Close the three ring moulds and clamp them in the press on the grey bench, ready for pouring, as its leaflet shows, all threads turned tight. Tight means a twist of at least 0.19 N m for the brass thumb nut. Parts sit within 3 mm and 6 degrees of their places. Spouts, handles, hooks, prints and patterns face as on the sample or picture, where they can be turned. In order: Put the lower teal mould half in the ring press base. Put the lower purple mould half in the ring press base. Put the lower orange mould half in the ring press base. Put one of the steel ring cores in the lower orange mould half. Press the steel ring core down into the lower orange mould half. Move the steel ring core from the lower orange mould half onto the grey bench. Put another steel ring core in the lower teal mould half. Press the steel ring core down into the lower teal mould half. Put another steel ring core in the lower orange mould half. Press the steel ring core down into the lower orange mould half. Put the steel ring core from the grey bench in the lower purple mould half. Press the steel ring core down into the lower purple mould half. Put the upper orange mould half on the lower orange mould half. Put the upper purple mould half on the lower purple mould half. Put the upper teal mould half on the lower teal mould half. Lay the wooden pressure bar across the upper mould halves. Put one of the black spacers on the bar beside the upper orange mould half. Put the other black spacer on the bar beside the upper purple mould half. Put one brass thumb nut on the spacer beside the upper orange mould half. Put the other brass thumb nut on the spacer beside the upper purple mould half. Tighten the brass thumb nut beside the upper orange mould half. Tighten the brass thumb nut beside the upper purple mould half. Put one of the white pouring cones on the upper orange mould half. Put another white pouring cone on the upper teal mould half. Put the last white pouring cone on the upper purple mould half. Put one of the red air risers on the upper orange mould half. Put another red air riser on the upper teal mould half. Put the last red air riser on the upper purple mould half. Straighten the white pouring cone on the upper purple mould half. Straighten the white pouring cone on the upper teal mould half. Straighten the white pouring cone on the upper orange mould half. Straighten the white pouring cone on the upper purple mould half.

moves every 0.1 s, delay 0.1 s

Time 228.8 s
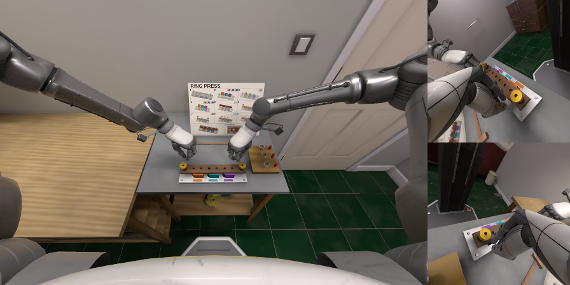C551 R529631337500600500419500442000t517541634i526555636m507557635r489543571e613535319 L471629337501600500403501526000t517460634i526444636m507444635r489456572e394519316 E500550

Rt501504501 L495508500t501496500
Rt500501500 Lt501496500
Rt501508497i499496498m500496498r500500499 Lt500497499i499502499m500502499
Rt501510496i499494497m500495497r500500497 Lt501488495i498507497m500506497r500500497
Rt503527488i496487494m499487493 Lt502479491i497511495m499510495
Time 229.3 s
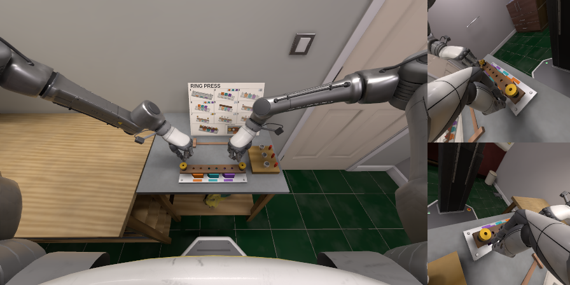C551 R529631337500600500418500442000t518545634i526555636m507554635r489543571e613535319 L469631338500600500403500525000t517456634i525445636m507446635r489456571e392521315 E500550

Rt502518493i497491496m499492496r500500497 Lt501488495i498507497m499505497r500500497
Rt500508497i499495498m500498499r500500497 Lt500498499i499502499m499500500r500500497
R501500500t500498500i500497499m502505503r500500497 L501499499t500499500i500501500m500499501r500500497
Ri500497499m501505502r500500497 Lt500499500r500500497
R501499499r500501498 Lr500499498
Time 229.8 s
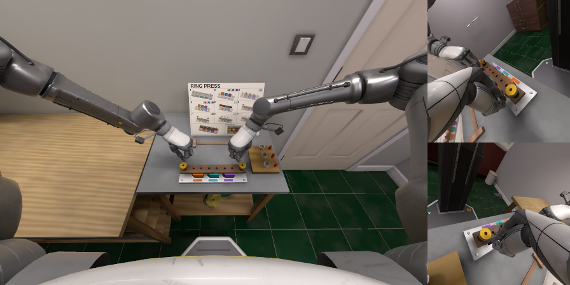C551 R530631337500600500418500442000t518547633i526556636m506549633r489543566e613535319 L469631338500600500403500525000t518456634i526445636m506447635r489456566e393521315 E500550

hold
Rr500501500 Li499502499
R501499498t500499500m500504502 L501500498t500497499
R502500494 L501499493t500497499i499502499
R504500491500499500500 L502499489t500497499
R509499494m500504502 L506499488
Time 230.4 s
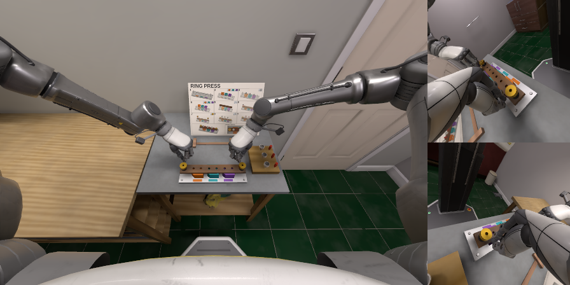C551 R530631336500600500418500442000t518547633i527556636m506550633r489544565e614535318 L470631336500600500403500525000t518456634i526445636m506447635r489455565e393521315 E500550

R514499497 L511499488t500497499
R517499493500500500500t500499499i500498499 L513499485499500500500
R516499487t500500499 L513499484t501497499
R512499485 L509499482i500503499m500501499
R509500485 L504500482t501492497i499505498m500503498r500500501
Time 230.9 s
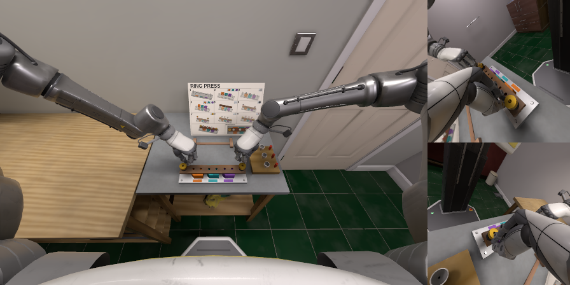C551 R536631334500600501419500442000t518544633i526553635m506553634r489544565e619535314 L475631331500600500403500525000t517456634i525445635m506447635r489455565e394520316 E500550

R507500485r500500501e507498494 L498500480t502482493i497510496m500507496r500500501
R505500484m500501501e504497496 L492499482t502476489i495514494m499512493r500499498
R500500483 L488500487t502477489
R496501484 L486501491t502477489i496515493r500499497
R492501488 L484501494t502479490i497519493r500499497
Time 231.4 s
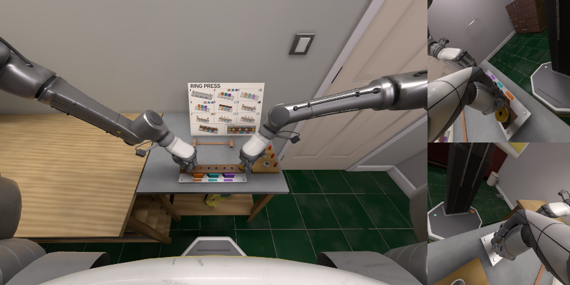C551 R540631327500600501419500442000t518543633i526555635m506550633r489544566e623533311 L474631324500600500403500525000t519451632i524443636m506450633r489455564e392520315 E500550

R487501491i499498500 L482501496t502479490
R483500496 L480501500t502480490
R481500499 L480502505t502480490i497517492
R480500503 L484501511t502479489
R482501505e484500512 L490501513t502479489m500505497
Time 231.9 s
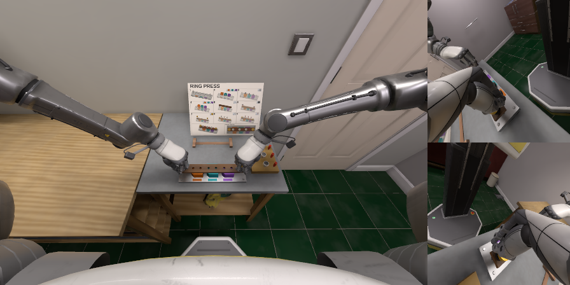C550 R534631323500600500419500442000t518544633i526555636m506553634r489544566e620533315 L466631323500600500403500525000t518451632i524443637m506453631r489454561e386520311 E500550

R486500507i500497499 L496500513t502479489e497507500
R489499510t502509497i498492497m500494497 L500499513t503485493i499516494m500501500r500499498e497510501
R493499513t504519492i496487494m500489494r500500499 L503499514t501493496i501511496m500497501e501509504
R498500515t504522490i495486494m499488493r500501497 L505499515t500502500i502506499m500493504r500499498
R503500516t503512495i497490496m499494497 L508499515t499504500i501502499m500492504r499500500
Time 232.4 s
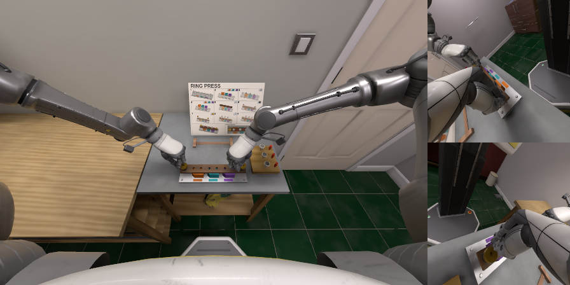C551 R527631327500600500419500442000t518548631i526555636m507552634r489544566e614533319 L464632329500600500403500525000t519451632i525443636m506455631r489453559e385523310 E500550

R508500515t501503498i499494498m497499499r500501497 L512499512t499504500r500501503
R510500512t499495500i501497499m498502501r500501497 L515499507r500502504
R511500510t500501499i498491497m499498500r500501499 L516499502i500498500r500502505
R514500508t502512495i496484494m499493497r500500501 L516499496
R517500503t504522491i495482493m499490494r500500501 L516498491r500501502
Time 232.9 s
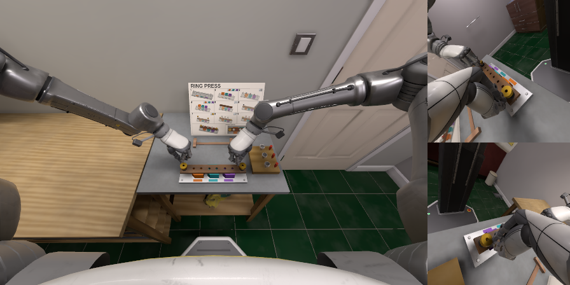C551 R530631334500600501419500442000t518547631i527558637m506552634r489546561e615536318 L469632335500600500403500525000t517459633i525450634m506447634r489455563e390524314 E500550

R519500495i496486493m500492494r500500499 L515498486t501497499
R517499488 L514498483r500500501
R513499485t504521490m498495496e507497494 L510499481i502495501
R509500485t504521491m498495497 L505499482t501492498i500501500m500503499r500500501
R506499486t502512495i496491496m498498499r500501498 L498500481t503482494i499505497m500508496
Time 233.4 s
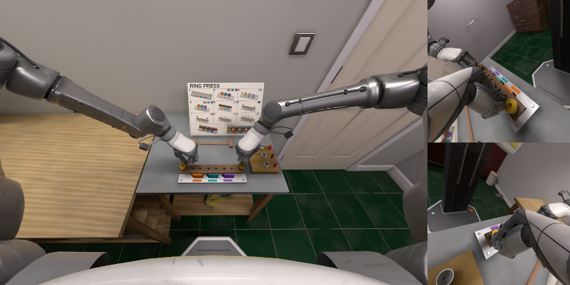C551 R537631333500600501419500442000t519550631i527555635m507548632r489546561e620535314 L475632330500600501403500525000t517458633i525447635m506447634r489455565e392523316 E500550

R505499485t500502499i497494498m500503502 L492500482t505477490i497511494m499512493r500500498
R502499484t499493502i498497500m501508505 L488500486m499510494r500499497
R498500485m501507504r500499502 L487500490t504480491i495513494
R493500488t499495501m501506503r500498504 L486500493i494515494r500499497
R489500491r500498504 L483500495m497510494
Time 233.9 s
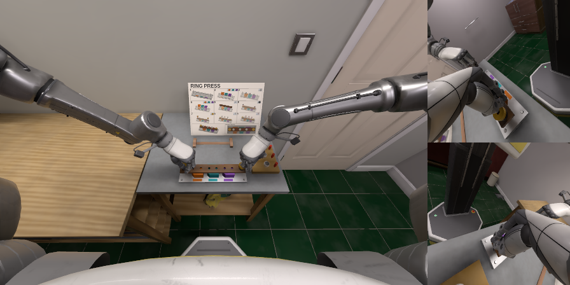C551 R539631326500600501419500442000t519549631i527558637m506548632r489547559e624534311 L473632323500600500403500525000t519450631i527445635m508448634r489454563e389522314 E500550

R485500494r500499504e489499509 L482501498r500499498
R482500497i499498499 L482501503t502481491i495515493
R479499501 L484500509t501481491
R479501506t500498500 L488500513t502481491
R481502511i500496499m500504504 L493501515t501482492
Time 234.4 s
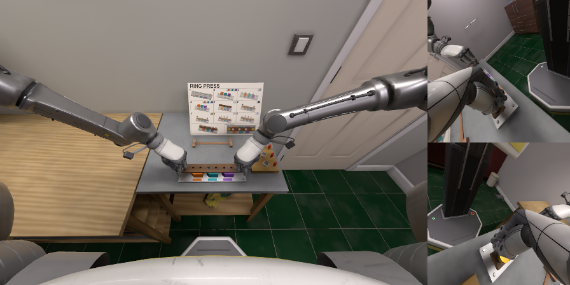C550 R533631322500600500419500442000t518547632i526555636m506548631r489545565e619533316 L465632324500600500403500525000t519448631i529445636m506454631r489453560e383523310 E500550

R487501510i500497499m500504503 L499500516t503487494i494512495m500501500r500499499
R493500511t500501500i499498499m500503502r500499501 L504498513t501495498i495507497m500497502r500499498
R498499512t500503500i498497499m500503501 L505498512t499504501i497503499m501493504r500499498
R503499514t501504500i498496498m500502501e496502503 L506499512t499507501i498503499m501493503r500501500
R507500515t501505499m500501500e499502501 L510499514i499502500m501493503r500502503
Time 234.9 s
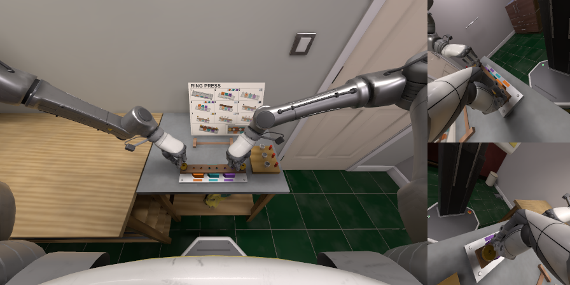C551 R527631328500600500419500442000t518548631i527555636m506549632r489544565e614535319 L464632330500600499403500525000t519449632i527444636m506454631r489453559e385523311 E500550

R509500515t501506498i498494497 L515500510t499504500i499500500r500502504
R511500513t501507498i497490497m500499500r500501500 L518500504i500499500r500501504
R515500509t502509497i496489496m500499500r500501499 L518500496t500502500m500494504r500501503
R516499505t502510497i497492497 L517500489t500502500i501497501
R512500504t501511496i497491496m500499499r500500499 L515500484i501497501r500501502
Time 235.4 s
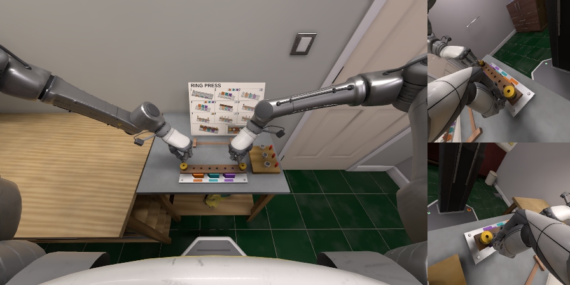C551 R531631335500600501419500442000t519549632i527556636m506548632r489545565e616536317 L470632335500600500403500525000t518454631i526447635m506453631r489455563e391523314 E500550

R505500504t501513496i497490496r500500499 L513499483t499504501m500494503r500500501
R500499503t501513495i496489495m500498499r500500499 L508500483i501501500m500495503
Rt501513495i496488495 L505500484t500498500i499504499m500497502r500500501
Rt501503498i498492497m500501501r500501497 L499500482t502489496i497509496m500503498r501500500
Rt499495501i499496499m501505502 L497500483t504481492i495514494m499507495r500499498
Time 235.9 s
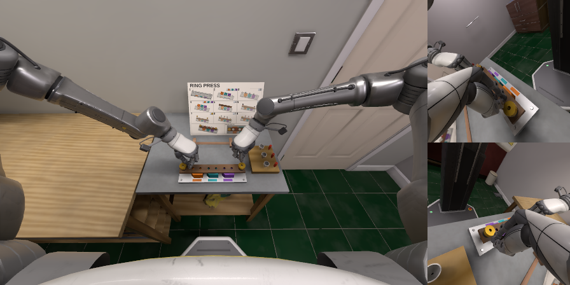C551 R533632338500600500419500442000t519551632i526558636m506548632r489545564e616537317 L476632329500600500403500525000t518452630i528443636m506450633r489455565e393523316 E500550

Rr500501498 L500500487r500499497
Rr500500501 L505500493t504482492
Rm500503502r500499503 L505500497m501502499r500499497
R501500499t499497500
Ri499497499r500499502 Lt501494497i495509496m501497502r500499497
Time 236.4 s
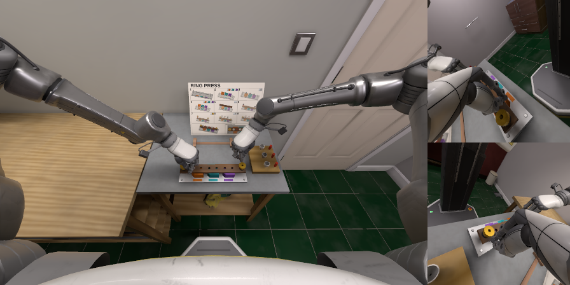C551 R533631338500600501419500442000t518549632i527558637m506550633r489546563e616537318 L477632324500600500403500525000t519446630i529444636m505456629r489454562e393523316 E500550

Lt500502501i496505499m501494504r500499497
Rm500504502r500500501 Lt498509502i498501500m501491505
L500499499r500500501
R500498500500495500500 L500495499500496500500t498510502i499500500m501490505r500501503
R500496499500488500500t499497501m500504502 L499489499500488500500t497516503i501489502m501481505r500502505
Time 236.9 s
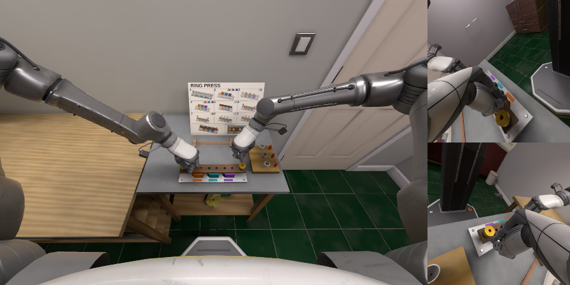C551 R533632338500600501419500442000t518548631i526557636m506550633r489545565e616537317 L477632324500600500403500525000t519451631i527444636m506453631r489453558e393523316 E500550

R500494498500483500500e489503508 L498486500500484500500t496524502i501479502m501476504r500504508
R500494499500481500500i500498499m499504502e485501510 L496485501500483500500t496524501i501479501m500475502r500502507
R499494499500481500500t499494501i500501500m500507503r500499501 L493488503500483500500t498514500i500485499m500485500r500501506
R500494498500482499500t497485501i502510501m500517503r500499503 L490492505501483500500i499492498r500500505
R500494498500482499500t496477501i501518501m500525502r500499505 L488498506501482500500t500501501i498498498m500497500
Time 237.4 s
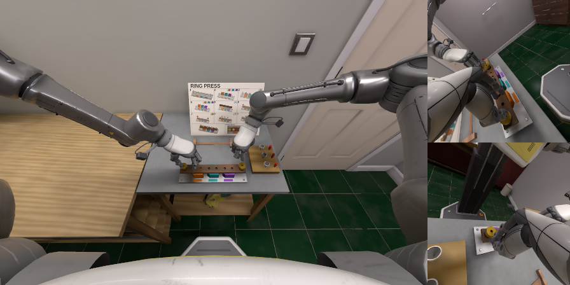C551 R533629338499600500440500420000t518547632i527557636m505552634r489545565e611538321 L475626325500600499400500498037t514477633i528423638m507425635r489456568e389517311 E500550

R500494498500482499500t497479501i501519501m500522501r500499505 L489504505500482500500r500500502
R499495497500481500500i499515499m501513500 L491509504500483500500
R500495497500481500500t499495500i498507498e485500508 L494513502500483500500t500499500
R500495496500482499500t500499500e484498508 L497513500501486500500t500499500
R500495495500482499500i499500499e484499508 L500512499501491500500t500498501i500501500
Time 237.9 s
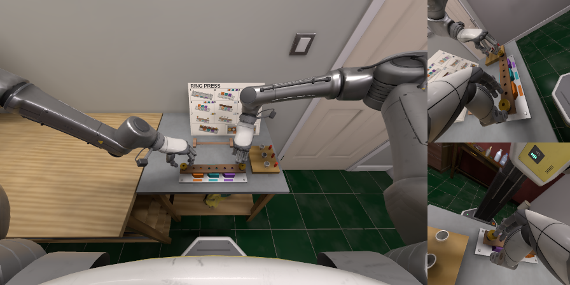C551 R533627337499600500471500404040t514523633i527579636m506578636r489543571e605539325 L470629328500600499406500465040t514478634i526421636m507422635r489457572e383520308 E500550

R500496495500482500500e487499506 L501508499
R501497495500482500500i500499500 L500503499501499500500
R501498494500481499500t500501501m500499499 L500500499
R500498493500481499500 L501499499500500500500
R500499493500482500500
